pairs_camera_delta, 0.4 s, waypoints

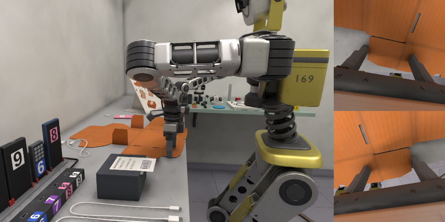R 68 88 1116, -3 98 20, 18 -19 97, 91. L 18 151 844, -2 97 25, 18 -24 95, 90. Base. Camera 354, 2 -97 -23

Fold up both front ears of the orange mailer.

R: position x=-1 y=-10 z=-10 rotation rx=+8.7 ry=+0.6 rz=-1.5 grip=-1 | L: position x=+1 y=-13 z=+4 rotation rx=-8.0 ry=-0.6 rz=+1.6 grip=-1 | base forward=+0 left=+0 turn_left=+0.0
